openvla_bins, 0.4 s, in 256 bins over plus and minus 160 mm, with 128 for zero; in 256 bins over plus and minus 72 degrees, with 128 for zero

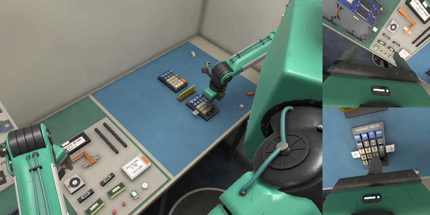R 225 -16 1211, -12 60 79, 73 -49 48, 0. L -289 210 703, -5 65 76, 39 -69 62, 110. Base. Camera 943, 6 -65 -76

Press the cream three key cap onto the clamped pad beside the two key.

127 137 137 128 128 128 0 128 129 127 128 128 128 255 128 128 128
